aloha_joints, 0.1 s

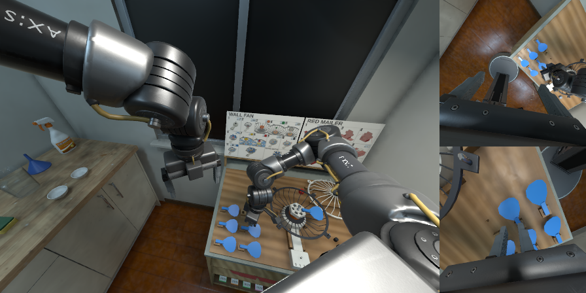R joints 78 43 -116 123 -65 -26 -53, 360 -282 956, 0 0 -100, -63 77 0, 22. L joints 139 -10 -113 106 -44 38 -148, 382 -61 1302, 0 0 -100, 0 -100 0, 110. Torso joints 929. Base. Head -22 39. Camera 130 -32 1636, 72 -29 -63, -37 -93 0
[2.431, -0.171, -1.972, 1.857, -0.769, 0.658, -2.584, 1.00, 1.356, 0.743, -2.025, 2.141, -1.135, -0.446, -0.920, 0.20, 0.929, 0.000, 0.000, 0.000, -0.381, 0.680]

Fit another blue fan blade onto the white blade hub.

[2.432, -0.172, -1.971, 1.856, -0.769, 0.658, -2.582, 1.00, 1.299, 0.685, -2.030, 2.064, -1.085, -0.475, -1.208, 0.20, 0.929, 0.000, 0.000, 0.000, -0.381, 0.680]
